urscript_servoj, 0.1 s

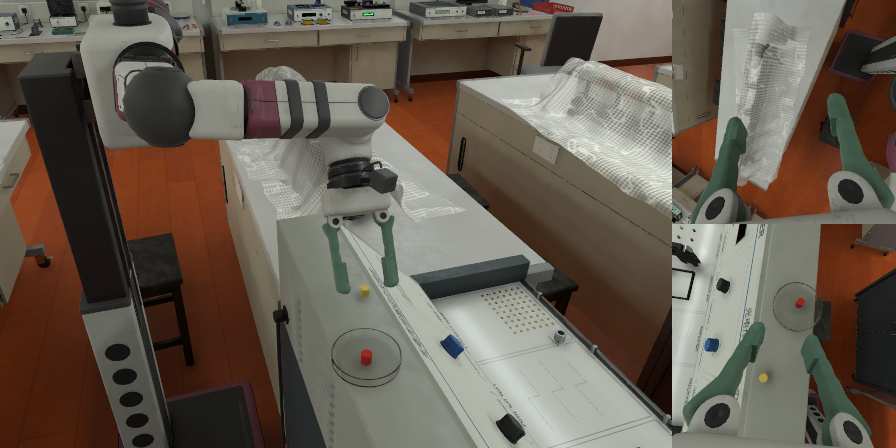R joints -6 102 99 -116 90 105, 311 -576 70, -4 -61 -79, -99 10 -3, 48. L joints 49 122 109 -47 102 -25, 254 293 336, 37 -9 -93, -80 -54 -26, 100. Torso joints 932. Camera 104 -1075 478, 27 81 -52, 95 -30 1
servoj([-0.1061, 1.7769, 1.7206, -2.0254, 1.5750, 1.8387]) # right
rq_move(134) # right
servoj([0.8609, 2.1332, 1.9089, -0.8207, 1.7761, -0.4386]) # left
rq_move(0) # left
set_torso([0.932])

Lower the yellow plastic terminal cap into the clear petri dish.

servoj([-0.0539, 1.7250, 1.8802, -2.1385, 1.6514, 1.8492]) # right
servoj([0.8652, 2.1267, 1.9080, -0.8236, 1.7808, -0.4358]) # left
